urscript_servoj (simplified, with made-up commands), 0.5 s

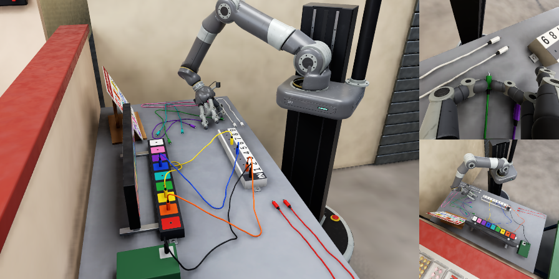R joints 88 60 -5 88 -22 89 -132, 49 -414 811, 2 67 -74, 98 13 15, 4, tips 0 -15 158, 30 103 173, 0 12 161, -30 114 166. Torso joints 780. Base. Camera 1370 366 1535, -74 -47 -48, -53 85 -1
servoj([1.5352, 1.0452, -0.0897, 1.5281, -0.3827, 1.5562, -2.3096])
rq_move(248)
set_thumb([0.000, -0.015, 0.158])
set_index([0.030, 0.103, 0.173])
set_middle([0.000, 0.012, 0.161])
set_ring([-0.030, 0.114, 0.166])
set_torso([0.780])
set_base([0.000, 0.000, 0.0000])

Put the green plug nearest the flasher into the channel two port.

servoj([1.5195, 0.8970, -0.1030, 1.5854, -0.4433, 1.6718, -2.3390])
rq_move(254)
set_thumb([0.000, 0.001, 0.148])
set_index([0.030, 0.097, 0.176])
set_middle([0.000, -0.014, 0.143])
set_ring([-0.030, 0.107, 0.171])
